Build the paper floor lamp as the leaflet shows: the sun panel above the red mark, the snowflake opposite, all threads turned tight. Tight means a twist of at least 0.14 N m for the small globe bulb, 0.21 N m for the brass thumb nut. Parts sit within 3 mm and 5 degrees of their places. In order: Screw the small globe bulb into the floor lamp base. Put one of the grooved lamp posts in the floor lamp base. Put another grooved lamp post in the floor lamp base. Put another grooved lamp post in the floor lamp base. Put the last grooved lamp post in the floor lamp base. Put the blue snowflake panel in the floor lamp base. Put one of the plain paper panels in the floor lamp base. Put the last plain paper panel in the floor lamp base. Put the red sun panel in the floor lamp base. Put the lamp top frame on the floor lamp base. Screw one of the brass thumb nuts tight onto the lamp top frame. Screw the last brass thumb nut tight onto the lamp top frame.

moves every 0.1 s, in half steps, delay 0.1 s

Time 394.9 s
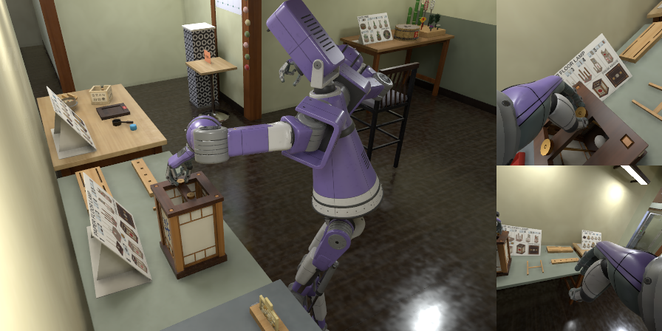C530 R543649695469591472406474521038t515520624i523573626m506573625r490540566e637649673 L437694561500600499598500519019t517469624i524435626m505436625r490459557e475625494

L501500502502540499500t498484495m501506497r500499499
L501500502500538500500
L501500502500534500500t495484495r500498499e516498474
L502500504500532500500
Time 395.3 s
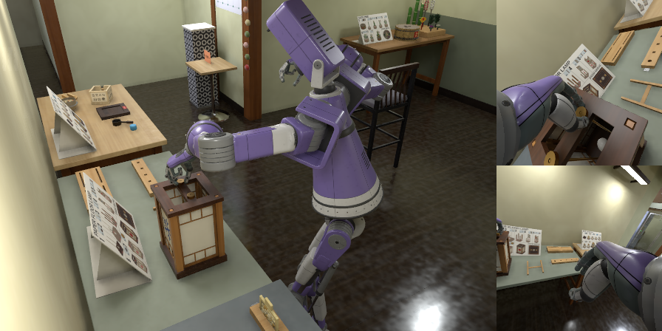C530 R543649694469591472406474521038t515520624i523573626m506573625r490540566e637649673 L437694561500600499600500495018t518469624i524435626m505437625r490458556e478626489

L502500504500530500500
L502498504502528499500
L503498505502526499500t493485495m501504499
L503500505502524499500
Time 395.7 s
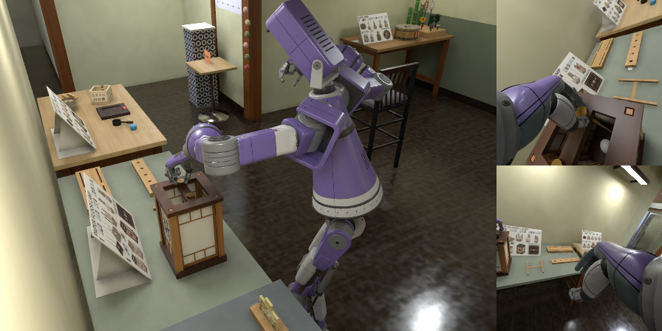C530 R543649694469591472406474521038t515520624i523573626m506573625r490540566e637649673 L437694560501600499597499475018t519469624i524433626m505437625r490457556e481626484

L503500505500522500500t491485495i498513496
L503500505
L501500502500506500500i499511497m500508497
hold
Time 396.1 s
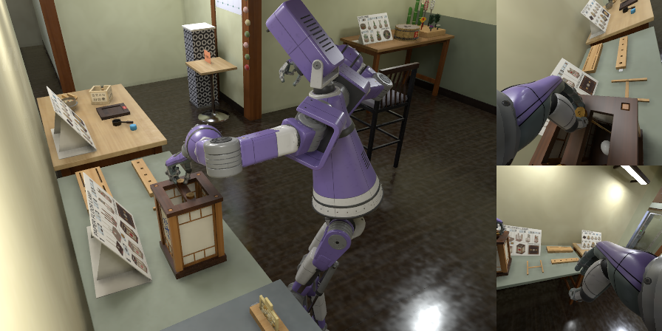C530 R543649695469591472406474521038t515520624i523573626m506573625r490540566e637649674 L437694562500600499593500464019t516469624i524435626m506434626r490457556e482627483

hold
hold
L502500499500494500500t494489496i499507498m500507498
L501500497500486500500t498496499i500502499m500502499
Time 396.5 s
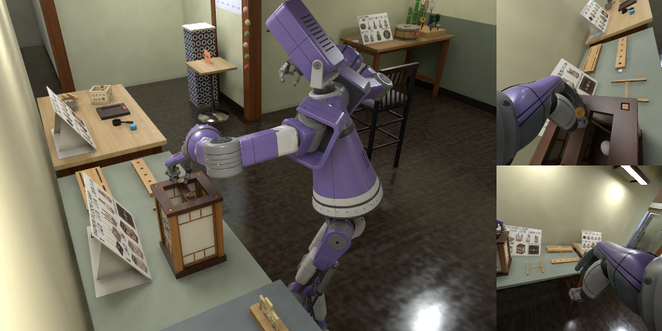C530 R543649695469591472406474521038t515520624i523573626m506573625r490540566e637649673 L437694562500600500594500465019t516469624i525436626m506434626r490457556e482627483

L501500497500490500500t500501500i500499500m500499500
L502500499500496500500t500501500i500498500m500499500
Lt500502500i500498500m500498500
Lt500503500i500498500m500498500
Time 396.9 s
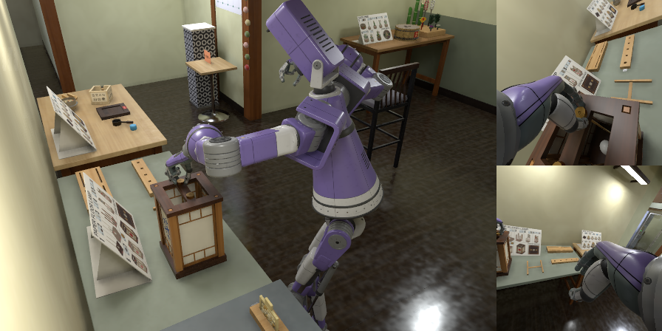C530 R543649695469591472406474521038t515520624i523573626m506573625r490540566e637649674 L437694561500600500596500470022t516470624i525433626m506432626r490457556e481627483

L500500500t500506500i499495500m500495500r500501502
L500496500t499503500i499498500m500498499r500502504
L500482500t499507500i499494500m500494499r500501505
L501468497t499502500i500499499m500500499r500501505
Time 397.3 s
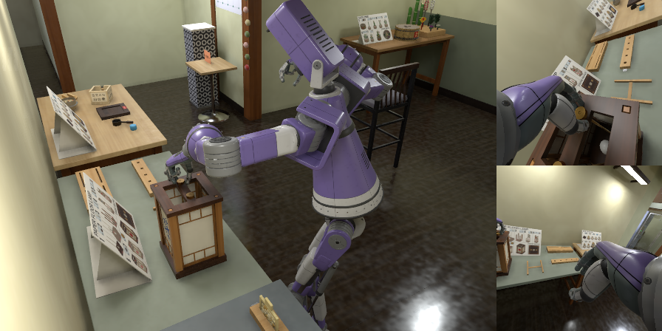C530 R543649695469591472406474521038t515520624i523573626m506573625r490540566e637649674 L437693561500600500595500470032t516475624i524429626m506428625r490458559e482626483

L507460483500498500500t499505500i500496500m500497500r500501505e518486482
L516464465500494500500i500498500r500501505
L527478446500492500500r500501504
L535494431499490498500
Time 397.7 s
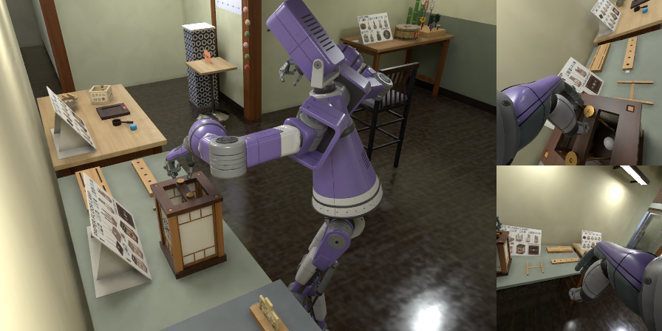C530 R543649695469591472406474521038t515520624i523573626m506573625r490540566e637649673 L440686556500600500596500473039t515480624i524426626m506426625r490459565e485625479

L536498429500488500500t500501500
L534502434500490500500t500499500i500501500m500501500
L525512452500492500500
L514520471t500499500
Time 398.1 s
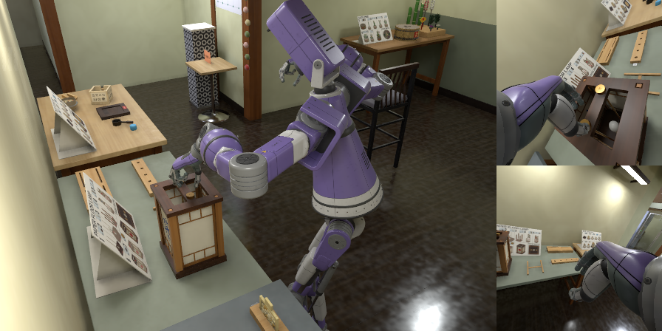C530 R543649695469591472406474521038t515520624i523573626m506573625r490540566e637649673 L447686542500600501598500480039t515480624i524426626m506426625r490460566e498631467

L506518486499498498500
hold
hold
hold
hold
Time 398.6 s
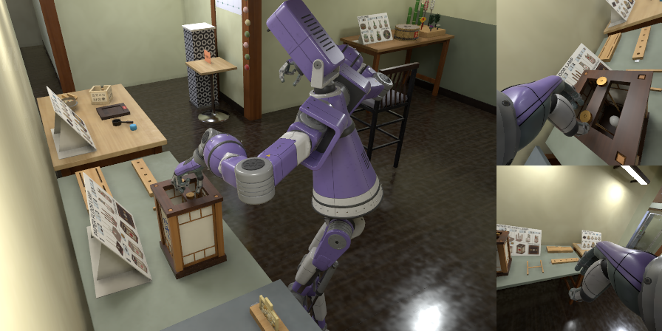C530 R543649695469591472406474521038t515520624i523573626m506573625r490540566e637649673 L448689539501600500598499482038t515479624i524426626m506426625r490460566e502633465

L498510501t500498500i500502500m500501500
L498520501t500493499i499505499m500504499r500500498
L499526503498500501500t500499500i500502500m500501500r499500500
L501524502t500494499i500504499m500503499r500500499
L500514500t500500501i500501500m500501500r500500501
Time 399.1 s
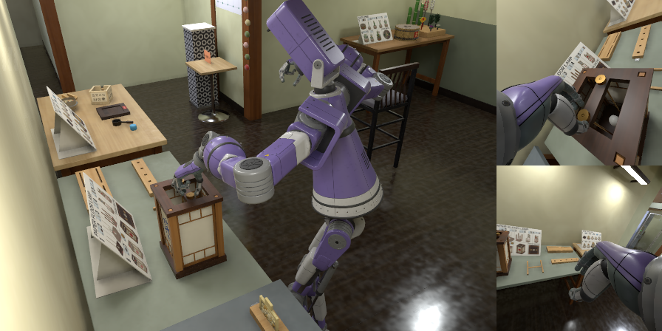C530 R543649695469591472406474521038t515520624i523573626m506573625r490540566e637649673 L448692539500600500598500482031t515475624i523430625m506429625r490460565e501633465

Lt500497500i500505500m500504500
Lt500498501m500504501
Lt500496500i500504500
Lt500496500i500505500m500505500
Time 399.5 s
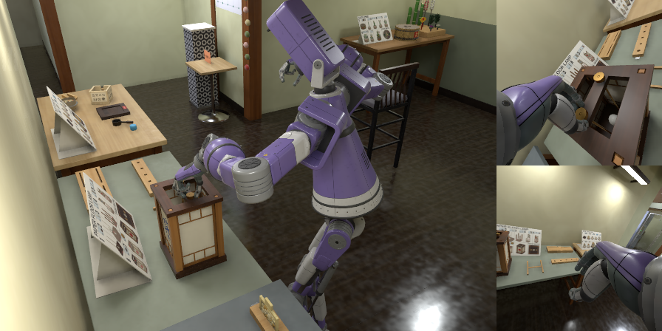C530 R543649695469591472406474521038t515520624i523573626m506573625r490540566e637649673 L448694539500600499598500482025t515473625i524434625m506433625r490460566e501633466

Lt500499500i500505500m500505500
Li500499500m500506500
L500502500t500493498i499502499m500503499
L500502500t501485496i499505498m500505497r500500497
Lt501485496i499506498
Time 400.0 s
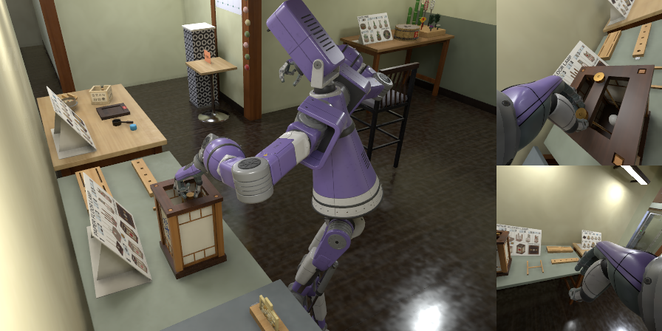C530 R543649695469591472406474521038t515520624i523573626m506573625r490540566e637649673 L448694539500600499598500482021t515471624i524436625m506436626r490460565e501633466

L500500500501502502500r500500497
L500500500501512502500i499506499m500506498r500500497
L500502500500524500500
L498502501500534500500r500500497
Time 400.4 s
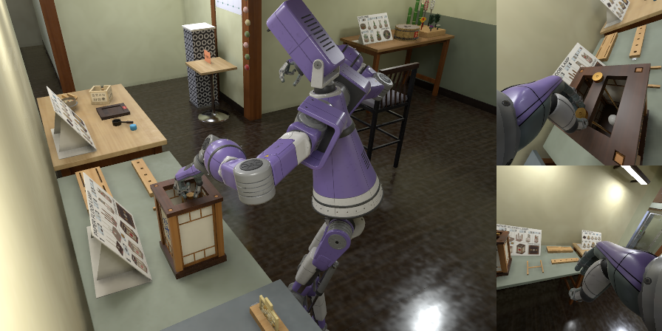C530 R543649695469591472406474521038t515520624i523573626m506573625r490540566e637649673 L448694539500600500597500476020t516471624i524436625m506435625r490460562e502634465

L498500501500538500500
L500500500500538500500t499484496i499507498m500506498r500499497
L499502498502536499500t498483495m500507497
L497500499502534499500t497482494i499508497r500499497
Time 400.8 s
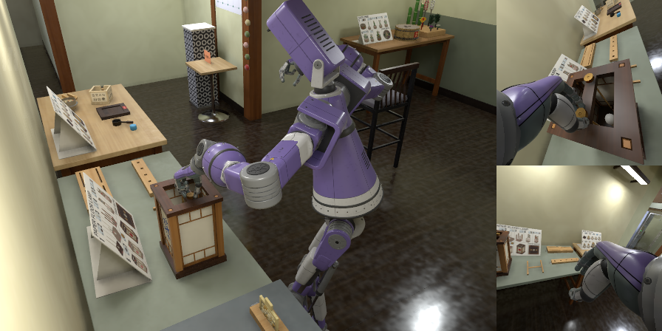C530 R543649695469591472406474521038t515520624i523573626m506573625r490540566e637649673 L448694539500600500585500447018t519470624i524437626m506437625r490459558e507635462

L498500501500532500500t496482494i499509497m500507497r500499498
L498502501501530502500t494482494
L498500501500528500500t493482494r500499499
L499500498500526500500t492482494r500499499
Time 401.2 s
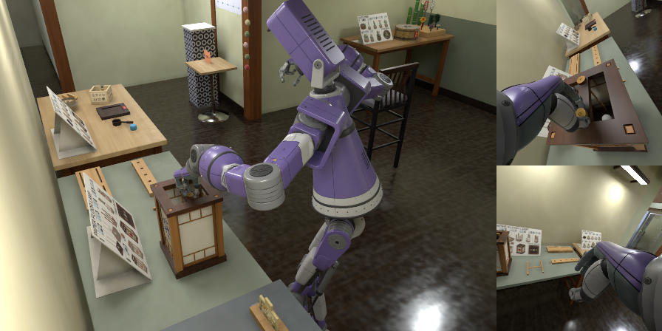C530 R543649695469591472406474521038t515520624i523573626m506573625r490540566e637649673 L448694540500600500572500430017t521470624i524437625m505437625r490458556e508636462

L497500499500526500500
L497502499500522500500t490483494i499507498
L497502499498518501500
L497500499498512501500t488482494
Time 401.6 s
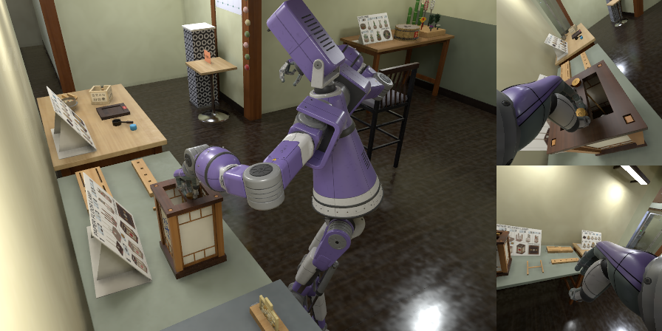C530 R543649695469591472406474521038t515520624i523573626m506573625r490540566e637649673 L448694539500600500560500420017t522470624i524437625m505437625r490457555e507635462

hold
hold
hold
L499502503500500500500
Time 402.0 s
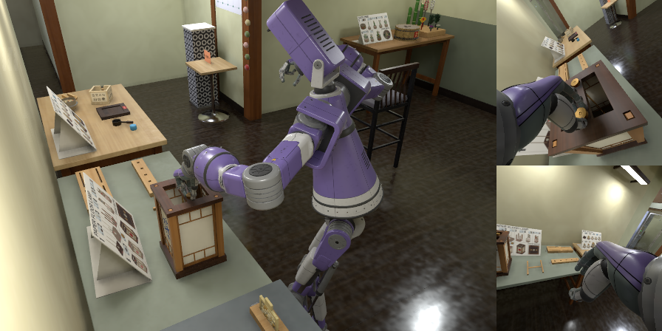C530 R543649695469591472406474521038t515520624i523573626m506573625r490540566e637649673 L448694539500600500558500419018t514470624i525437625m505437625r490457555e507635462

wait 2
L499500503500494500500t498486496i498506498m501505499
L499500503500488500500t499495499i499502500m500502500
L499502503500490500500t500501500i500499500m500499500
L498502501500494500500t500501500i500498500
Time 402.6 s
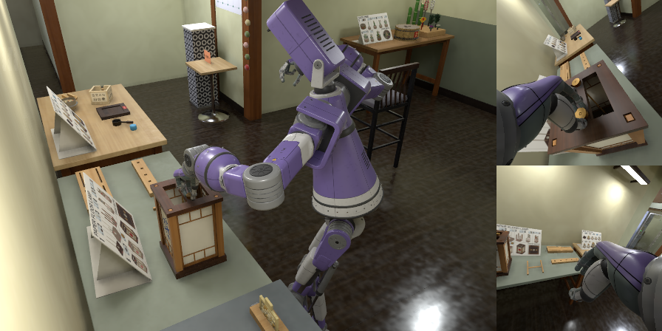C530 R543649695469591472406474521038t515520624i523573626m506573625r490540566e637649673 L448694539499600500562501421019t513471625i525437625m506437625r490457555e508635462

L500502500t500501500i500498500m500498500
Lt500501500i500497500m500497500
Lt500505499i500494500m500493500r500501502
Lt501506499m500493500r500501505
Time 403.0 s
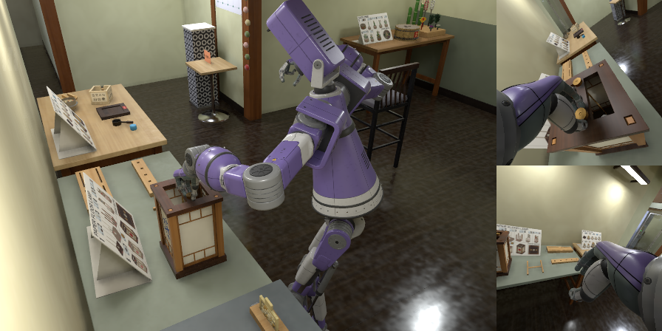C530 R543649695469591472406474521038t515520624i523573626m506573625r490540566e637649673 L448694539499600500564501423024t514473625i525434625m505435625r490457555e508636462

Lt501504500i499496500m501496500r500503506
Lr500502507
L500500500500498500500t501498500i499501500m501501500r500501506
L500500500499484498500t501494499i500503500
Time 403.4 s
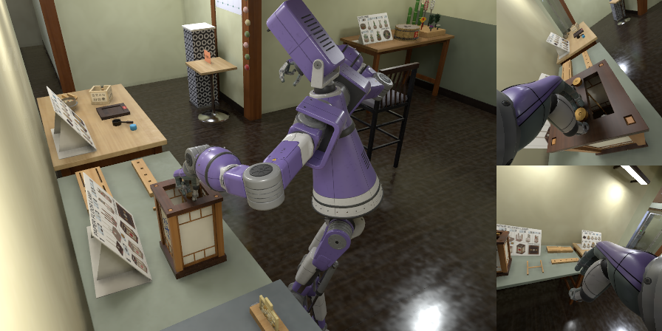C530 R543649695469591472406474521038t515520624i523573626m506573625r490540566e637649673 L448694539499600500564501423034t514478625i524429625m506429625r490460563e508636462

L500500500499464498500t501498500i500501500
L501500502499442498500r500500501
L500498500500428500500t500499500i500503500m500502500
L498498501501436502500t500496500i500505500m500504500
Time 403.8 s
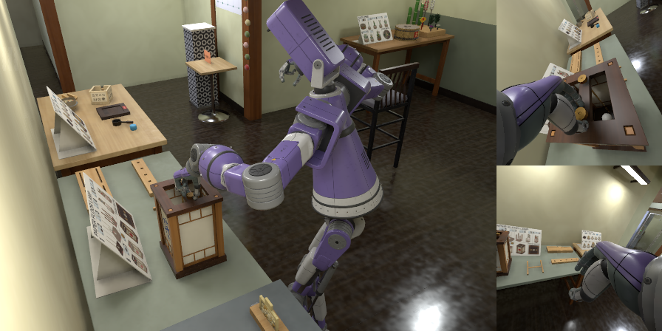C530 R543649695469591472406474521038t515520624i523573626m506573625r490540566e637649673 L448694539501600500581499442030t515475624i524431625m507430625r490460566e507635462

L498498501501452502500i500505500m500504500
L500500500500474500500t500496500i500505500m500504500
Lt500501500i500505500m500504500
L500500500499510498500i500501500m500504500
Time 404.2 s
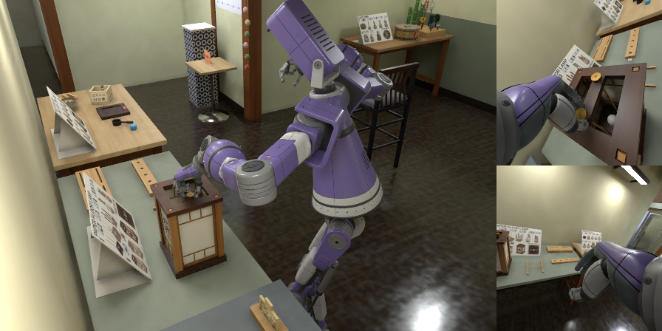C530 R543649695469591472406474521038t515520624i523573626m506573625r490540566e637649673 L448694539500600500597500474023t515473624i524436626m507434625r490460566e503634464

L500500500499524498500t500499499i500502499m499500500
L502502499500532500500t501491498i499505498m500502499r500500499
L502502499500536500500t501484497i499508498m500505498r500500497
L500500500500536500500t501486497m500506498
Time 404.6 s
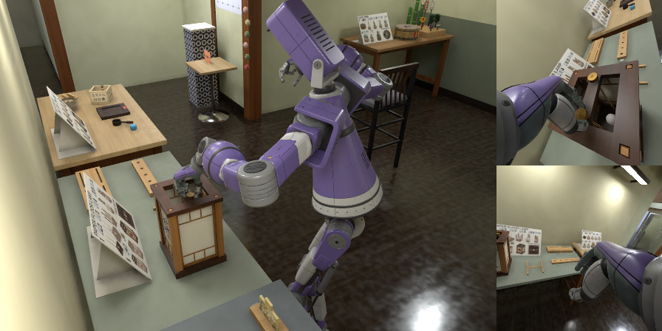C530 R543649695469591472406474521038t515520624i523573626m506573625r490540566e637649673 L448694539500600500591499458021t516472624i524437625m506435625r490460566e506635463

L500500500500536500500i498508498r500500497
L500500500501534502500t498486496i498509497m500506498r500500497
L500500500501530502500t497484495i498510496m500506497
L500500500500524500500t496483494i499511496m500506497r500500497
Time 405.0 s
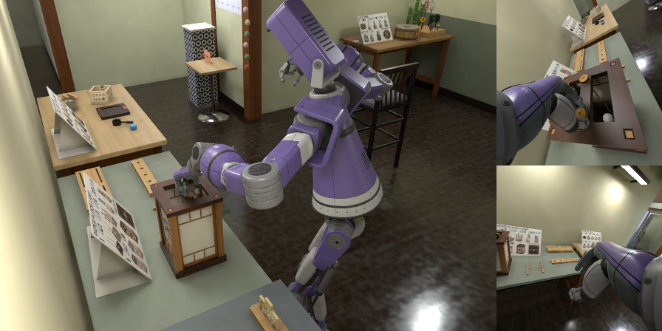C530 R543649695469591472406474521038t515520624i523573626m506573625r490540566e637649673 L448694539500600500578500438019t519471624i523437626m506437625r490460562e507635462

L500500500499520498500r500499497
L500500500500512500500t494483495
Lm500505498r500499497
hold
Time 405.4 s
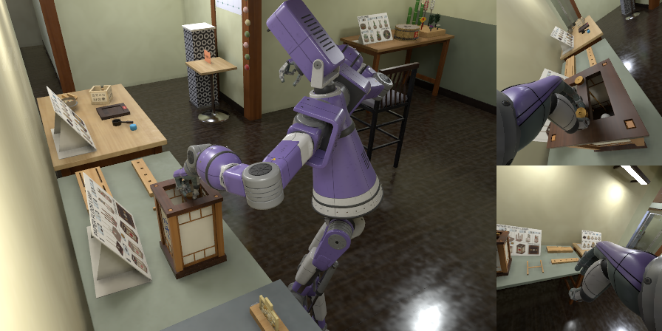C530 R543649695469591472406474521038t515520624i523573626m506573625r490540566e637649673 L448694539500600499569499428019t519471624i524436625m506437624r490459558e507635462

hold
Lr500499499
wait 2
L501500502500494500500t499492498i499506499m500503499
L501500502500488500500t501500500i500501500m500501500r500501500
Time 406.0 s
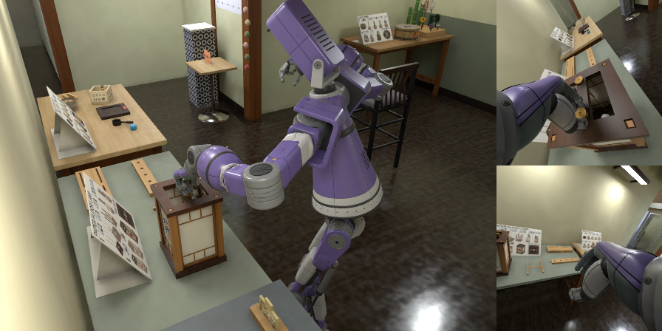C530 R543649695469591472406474521038t515520624i523573626m506573625r490540566e637649673 L448694539500600500569500428019t515471624i524436625m506437624r490458556e508635462

L500500500500490500500t500501500i500499500m500499500
L500500500t500501500i500498500m500498500
Lt500501500i500497500m500497500
Lt500502500i500497500m500497500
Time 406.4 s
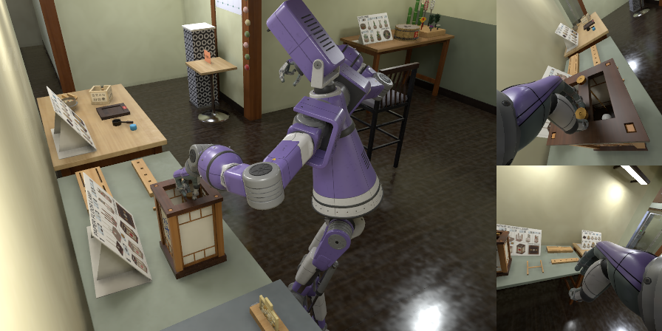C530 R543649695469591472406474521038t515520624i523573626m506573625r490540566e637649673 L448694539500600500574500432023t516473624i525435626m506436624r490458556e508635462

Lt500505500i500494500m500494501r500501504
Li499496500r500501505
Lt500503500r500501508
Lm501498500
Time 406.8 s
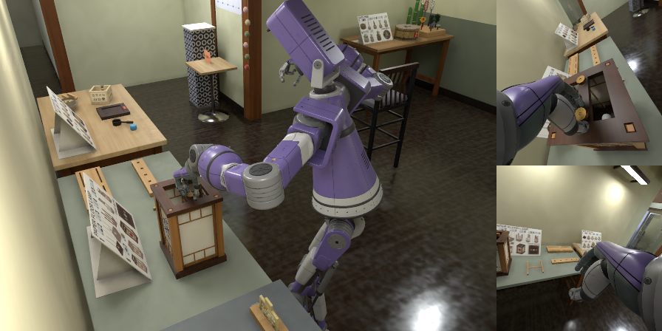C530 R543649695469591472406474521038t515520624i523573626m506573625r490540566e637649673 L448694539500600500574500432033t515478624i524429626m506430625r490460561e508635462

L500496500t500501500i500498500m501498500r500500504
L500478500t500502500i500497500m501497500r500500502
L502458499i500498500m500498500
L504448491t500504500i500496500m500496500r500500501
